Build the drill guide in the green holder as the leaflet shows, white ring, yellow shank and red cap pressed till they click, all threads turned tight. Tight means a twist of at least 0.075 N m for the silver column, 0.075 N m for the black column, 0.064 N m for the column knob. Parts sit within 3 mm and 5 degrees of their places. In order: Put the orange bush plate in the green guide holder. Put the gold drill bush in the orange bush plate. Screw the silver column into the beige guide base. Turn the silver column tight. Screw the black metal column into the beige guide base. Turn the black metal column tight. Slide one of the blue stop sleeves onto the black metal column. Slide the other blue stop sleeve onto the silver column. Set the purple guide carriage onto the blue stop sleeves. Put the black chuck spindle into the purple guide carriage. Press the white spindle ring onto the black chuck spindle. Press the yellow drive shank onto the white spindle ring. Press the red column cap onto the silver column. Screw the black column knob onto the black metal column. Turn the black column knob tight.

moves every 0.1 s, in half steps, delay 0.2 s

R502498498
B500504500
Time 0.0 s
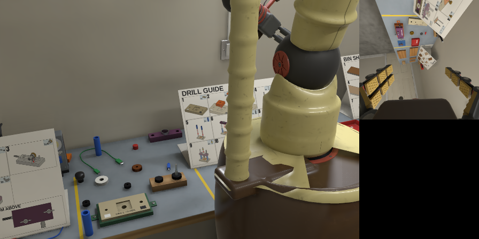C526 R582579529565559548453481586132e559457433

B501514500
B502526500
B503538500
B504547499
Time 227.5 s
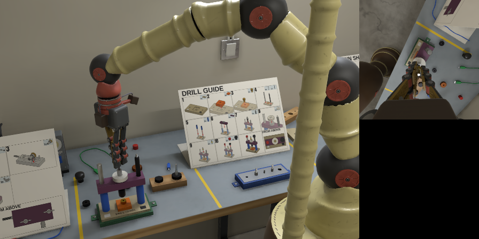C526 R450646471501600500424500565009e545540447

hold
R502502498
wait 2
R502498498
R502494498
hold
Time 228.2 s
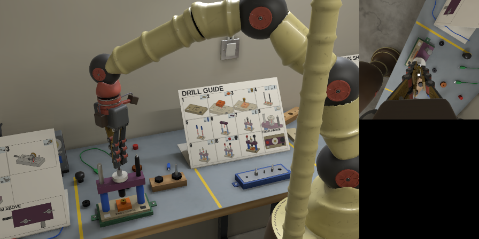C526 R450646471501600500424500565009e545540447

hold
R502496496
R502498496
hold
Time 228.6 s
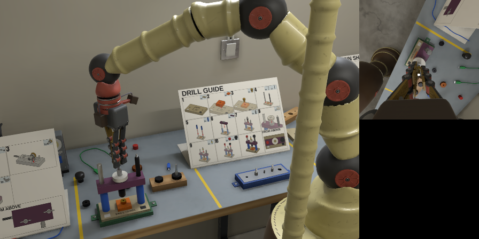C526 R449646471501600500424500565009e545540447

hold
R504500496
hold
R506500498
hold
R504500500
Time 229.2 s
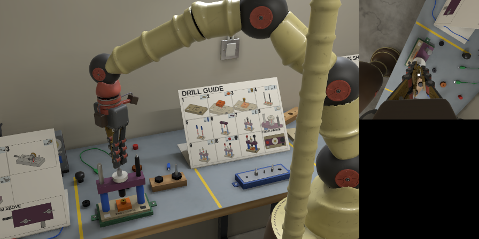C526 R450646470500600501424500565009e546540447

R504500502
hold
R502498500
R502498500
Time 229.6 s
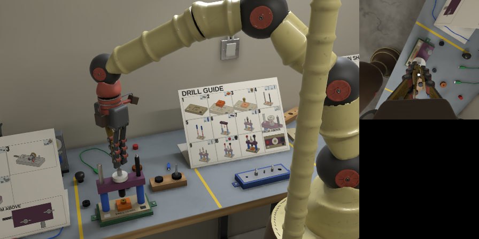C526 R450646471500600500424500565009e546540447

R500498500
hold
R500498498
hold
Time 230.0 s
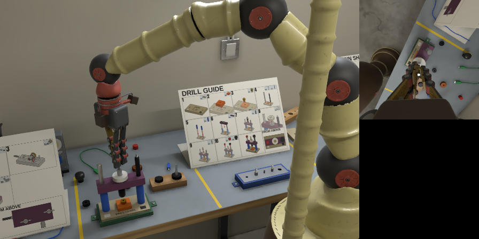C526 R450646471501600500424500565009e545540448

hold
R502500496
R504502496
R504502498
hold
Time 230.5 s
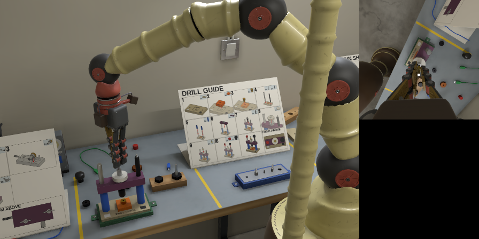C526 R449646471501600500424500565009e545540447

hold
R502494498
R502486498
R502480498500500502500
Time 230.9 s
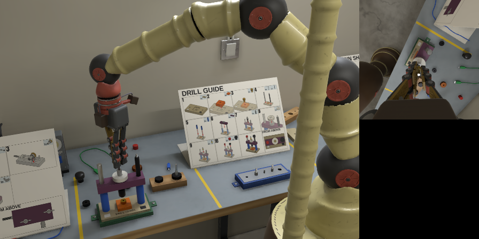C526 R450646471501600500424500565009e545540447

R504478498
R506484498
hold
hold
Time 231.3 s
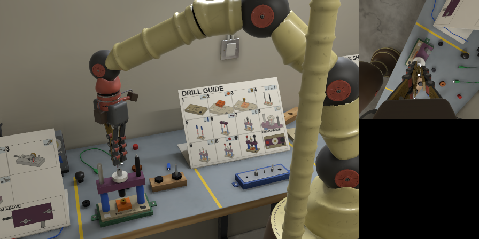C526 R449643470500600500424500565009e546539447

hold
R502508500
R504516500
R504516500
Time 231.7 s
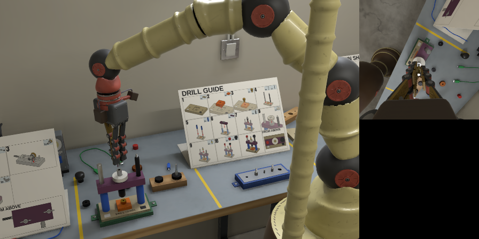C526 R449643471500600500424500565009e547539447

hold
R502498498500512502500
R502500498500526502500
R502500498500534500500
